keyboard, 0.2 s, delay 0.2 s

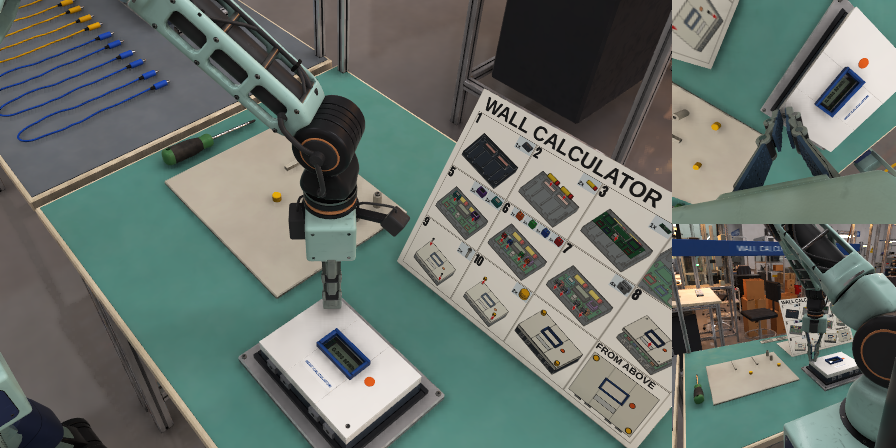R -7 717 542, 0 100 0, 1 0 -100, 8. Base. Camera 790, 0 73 68, 100 0 0

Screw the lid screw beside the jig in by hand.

> z15
